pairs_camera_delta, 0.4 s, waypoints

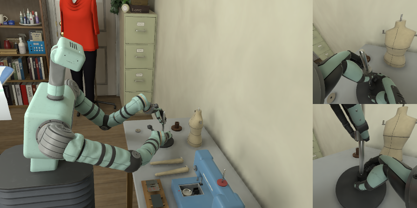R 35 196 1523, -30 33 90, 89 -26 39, 44, tips 13 11 105, 18 69 105, 3 67 105. L 40 100 1482, 46 87 20, -35 39 -85, 20, tips 13 -23 104, 18 -56 105, 3 -56 106. Base. Camera 860, 6 -90 -43

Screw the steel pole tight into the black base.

R: position x=+0 y=+4 z=+4 rotation rx=-0.2 ry=+0.0 rz=+0.0 grip=+3 thumb thumb_x=-6 thumb_y=-1 thumb_z=+0 index index_x=+0 index_y=+0 index_z=+0 middle middle_x=-1 middle_y=+5 middle_z=+1 | L: position x=+0 y=+1 z=+3 rotation rx=-3.3 ry=+48.0 rz=+23.9 grip=-15 thumb thumb_x=+1 thumb_y=-14 thumb_z=-4 index index_x=+0 index_y=+9 index_z=-3 middle middle_x=+0 middle_y=+6 middle_z=-2 | base forward=+0 left=+0 turn_left=+0.0
